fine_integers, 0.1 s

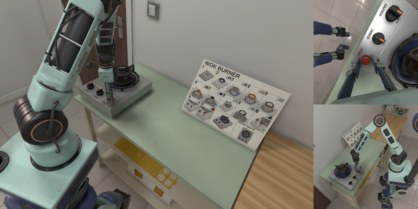R 425 39 100, -1 0 -100, 91 41 -1, 39. Base. Camera -206 -373 739, 71 18 -68, 32 -95 7
42473,3950,10049,-17020,-26294,103,3886,0,0,0

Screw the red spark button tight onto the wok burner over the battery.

42507,3930,10058,-10443,-29564,85,3890,-9,-4,-2
